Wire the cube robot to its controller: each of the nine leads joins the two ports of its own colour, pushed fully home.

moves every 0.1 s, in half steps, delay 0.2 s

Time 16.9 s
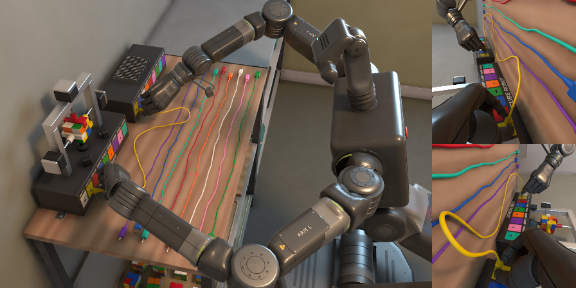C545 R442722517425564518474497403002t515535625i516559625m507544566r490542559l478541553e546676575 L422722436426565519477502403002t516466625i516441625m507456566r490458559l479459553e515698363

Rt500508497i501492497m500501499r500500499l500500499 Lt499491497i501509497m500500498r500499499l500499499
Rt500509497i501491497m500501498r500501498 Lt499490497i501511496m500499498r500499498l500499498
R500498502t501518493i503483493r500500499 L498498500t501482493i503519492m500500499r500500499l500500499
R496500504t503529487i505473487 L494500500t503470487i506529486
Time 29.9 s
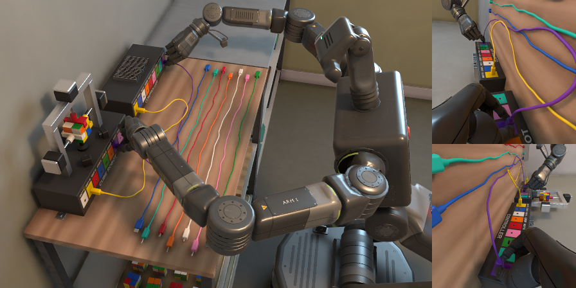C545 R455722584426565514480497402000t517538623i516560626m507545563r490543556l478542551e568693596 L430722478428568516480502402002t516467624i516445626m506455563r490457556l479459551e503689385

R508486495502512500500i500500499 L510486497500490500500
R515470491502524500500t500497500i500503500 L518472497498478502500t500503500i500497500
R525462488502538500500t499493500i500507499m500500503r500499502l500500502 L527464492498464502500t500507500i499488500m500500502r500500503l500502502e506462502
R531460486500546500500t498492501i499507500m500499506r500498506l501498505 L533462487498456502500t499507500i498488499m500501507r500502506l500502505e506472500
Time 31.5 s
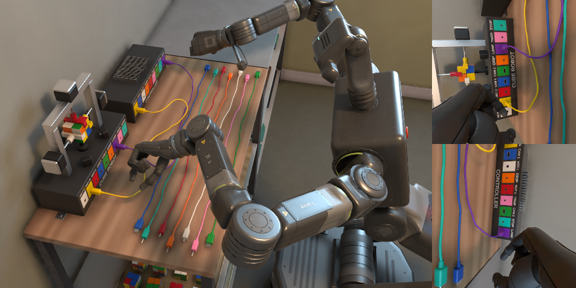C545 R484713583480565573404499474012t515527624i515566625m506544574r490540566l479539560e584674598 L448713433451565443576501435012t515472624i515434625m507457573r490460566l479461560e514676370

R508534503500558498500 L497536458496446500500e475496544
R504524502500546500500 L498526476496456500500
R504516500500534500500 L499514486498468500500
R504506500
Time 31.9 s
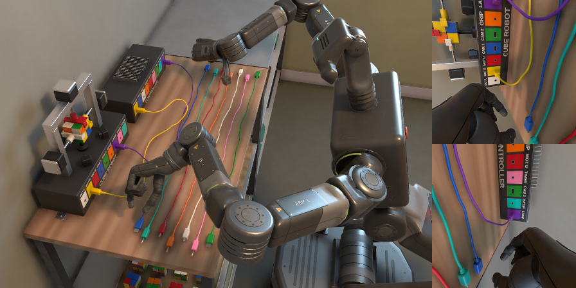C545 R487720584509565576401500512013t515527624i515566625m506544574r490540566l479539560e571671593 L448720421474564428594500467012t515472624i515434625m507457574r490460566l479461560e511677373

hold
hold
L502498500500500500500
hold
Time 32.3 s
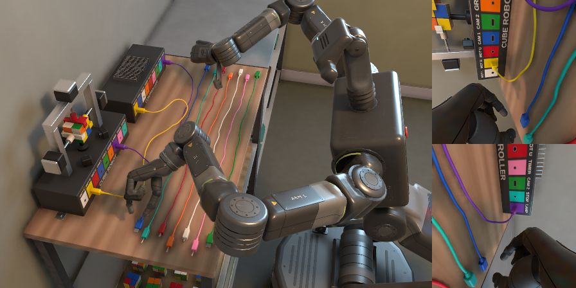C545 R488721584517564574403500523013t515527624i515566625m506544574r490540566l479539560e565671590 L449722420482564425597500477012t515472624i515434625m507457574r490460566l479461560e509676377

hold
hold
R502500502 L500500500
hold
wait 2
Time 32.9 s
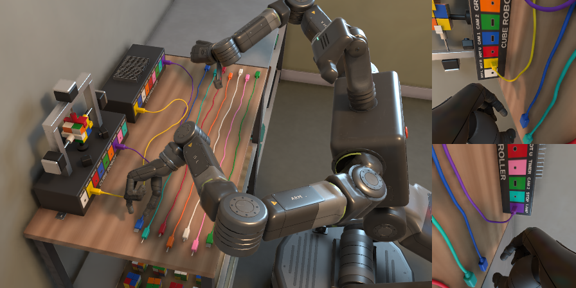C545 R488722585517565574403500523013t515527624i515566625m506544574r490540566l479539560e565671590 L449722420482564425597500477012t515472624i515434625m507457574r490460566l479461560e509677378

R500514498 L502514498
R498530498 L502530498
R498540498 L502540498
R500534500500502500500t500501500i500498500 L502534498t499497500i500503500
R502524500t500503500i500496500 L502522500t499495500i500505500
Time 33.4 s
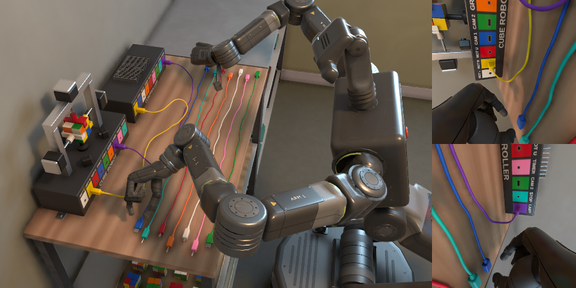C545 R488725585517565574403500523013t515527624i515566625m506544574r490540566l479539560e564673590 L449725420482564425597500477012t515472624i515434625m507457574r490460566l479461560e509678378

R502512500 L504512500t500495500
R502502498t500503500i500496500 Lt500495500i500505500
Rt500503500i500496500 Lt500495500i500505500
Ri500496500 Lt500498499i500503499
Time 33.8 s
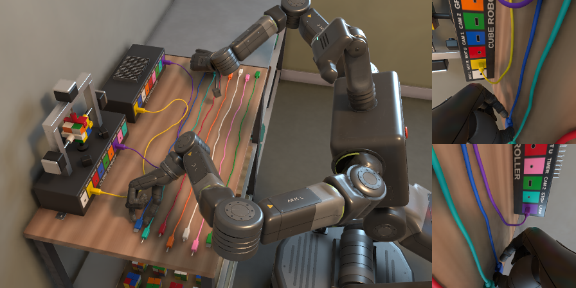C545 R488730585518564574403500524009t515529624i516563625m506544574r490540566l479539560e563675590 L448730420482564425597500477006t515469624i515437626m507457574r490460566l479461560e508681378

R502496498500498500500t500503500i501495500 L500496500t501494498i501507497m500500499r500499498l500500499
R500482496500490500500i500496499r500500499l500500499 L502482500500508500500t501490496i502511496m500500497r500500497l500500497
R499464490500480500500t500507498i501493497m500500498r500500497l500500498e521484508 L502464504500520500500t502489496l501500497
R494446478500466502500t501506498i501495497m500500497l500500497e535478511 L503446508500534500500m500500497r500500497
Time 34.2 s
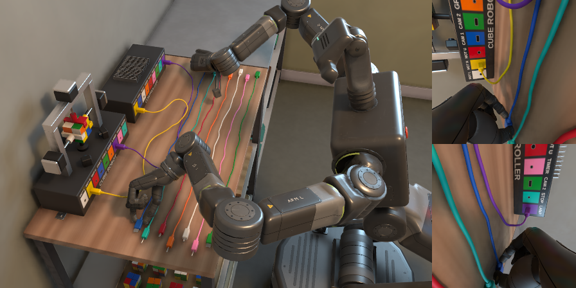C545 R488730585518564574403500523006t515531624i515561626m506544574r490540566l479539560e563675590 L449730420482564425597500477004t515468624i515439625m507457574r490460566l479461559e508681378

R489440465500456502500i501495499m500500497r500500497e537478511 L503440512500544500500t501489497i501511497m500500497r500500497l501499497
R478440446500450500500m500500497r500500497l500500497 L500440522502550500500m500500497
R468446428500448500500i501494499m500500497r500500497 L494448531502552500500m500500497r500500497
R455454405498448502500t500505499m500500497l500501498 L489454543502552502500m500500497r500500497l500500498e520490470
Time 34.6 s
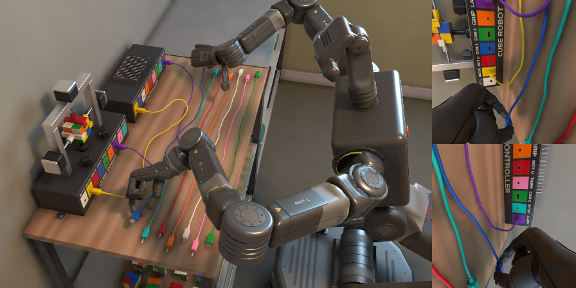C545 R486722581502564576400499503005t515532624i516560625m507544571r490540563l479539557e569671592 L448721422468564430591500458003t515466624i516439625m507457570r491460562l480461556e512677372

R450468392498448502500t500506499i501493498m500500497r499501498l500501498e470482476 L490466549500552502500e515494481
R443482380500448500500t500505499i500494498e453484467 L488480553500552500500m500500497r499499497l500500498e507500485
R438490376500448500500t501507499i501493498m500500498e447488464 L484492553502552500500e501508490
R435500379498448500500t501508498i501492498r500501498l500501499e443500464 L482502554502552500500e499510492
